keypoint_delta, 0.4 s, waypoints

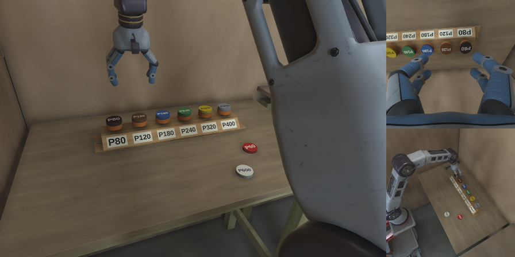R -162 236 687, -8 98 19, -94 -1 -34, 85, tips 18 -51 146, 18 50 146, -18 50 147, -18 -51 146. Camera 465, 3 50 86, 100 -6 0

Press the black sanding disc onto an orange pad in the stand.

done
